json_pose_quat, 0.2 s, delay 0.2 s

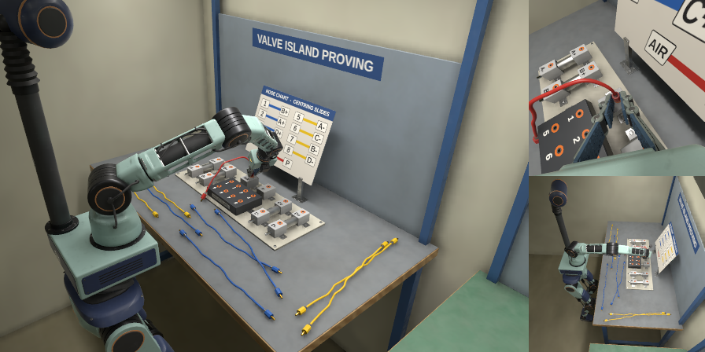R 684 227 76, 20 64 -74, 96 -29 1, 16. Base. Camera -257 -981 899, 56 67 -48, 77 -63 2
{"arm": {"position": [0.684, 0.227, 0.076], "rotation": [0.211, -0.750, -0.555, -0.291], "gripper": 0.016}, "base": [0.000, 0.000, 0.000]}

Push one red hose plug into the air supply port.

{"arm": {"position": [0.684, 0.226, 0.059], "rotation": [0.206, -0.754, -0.557, -0.282], "gripper": 0.000}}
